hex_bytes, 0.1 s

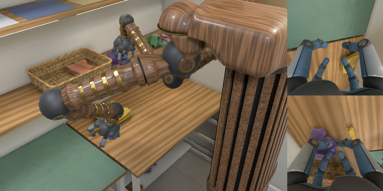R -147 764 1574, -14 95 28, -38 21 -90, 33, tips 0 -26 179, 27 0 179, 0 26 179, -26 0 179. L -258 1028 1157, -36 86 35, -93 -35 -9, 70, tips 0 44 179, 45 0 179, 0 -45 179, -45 0 179. Base. Camera 1196, -2 55 83, 100 3 0

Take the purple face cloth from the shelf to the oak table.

7E37FD8287DF84C825D43800800800800800800800800800800800800800800800800800800A4E800800800800800800800800800800800800800800800
